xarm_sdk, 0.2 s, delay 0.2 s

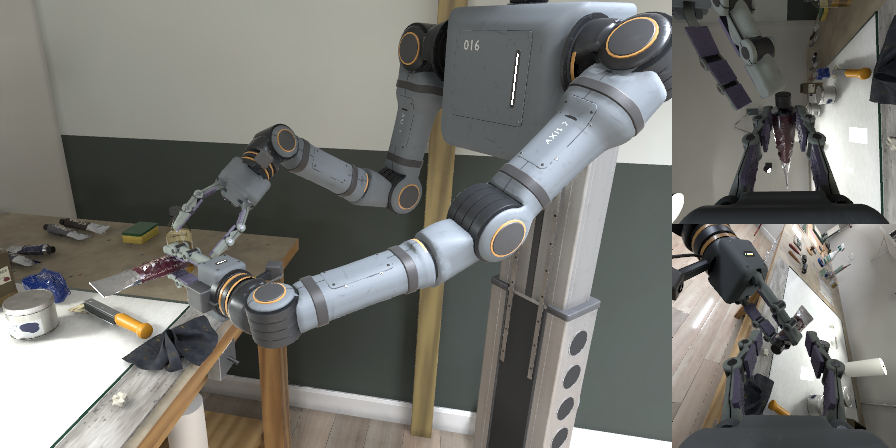R 597 -135 1179, 79 42 -45, 61 -46 64, 58. L 640 -127 1143, 26 -97 0, 0 0 -100, 29. Camera 812 612 1484, -49 -79 -36, -85 53 0
right.set_servo_cartesian([596.8, -134.8, 1179.2, 124.8, -38.2, 95.0])
right.set_gripper_position(468)
left.set_servo_cartesian([639.6, -127.5, 1142.9, -90.2, -0.2, -164.8])
left.set_gripper_position(232)

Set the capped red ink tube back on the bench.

right.set_servo_cartesian([623.2, -140.6, 1200.3, 139.3, 0.0, 122.0])
left.set_servo_cartesian([639.5, -127.4, 1143.2, -90.1, -0.2, -164.9])
left.set_gripper_position(158)
